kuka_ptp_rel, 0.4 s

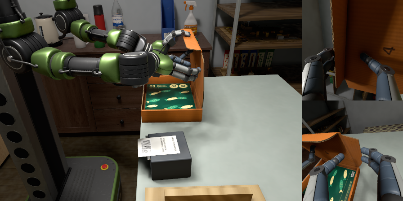R joints 19 -2 95 80 -84 25, 596 -193 230, 85 39 -35, 36 -92 -15, 40, tips 0 -29 146, 12 28 147, -12 28 147. L joints -35 -2 90 -49 -41 59, 612 6 246, 97 -2 23, 23 -1 -97, 47, tips 0 26 145, 12 -38 147, -12 -38 147. Torso joints 748. Base. Camera 488 -889 526, -3 86 -51, 100 1 -4

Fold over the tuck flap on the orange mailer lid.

R: GRIP(40.0)
L: PTP_REL {A1 -0.11, A2 0.32, A3 -0.09, A4 1.98, A5 -1.32, A6 -1.26}
L: GRIP(13.4)
L: SET_thumb({thumb_x 0.0, thumb_y -8.2, thumb_z -3.3})
L: SET_index({index_x 0.0, index_y 6.3, index_z -1.5})
L: SET_middle({middle_x 0.0, middle_y 6.3, middle_z -1.6})
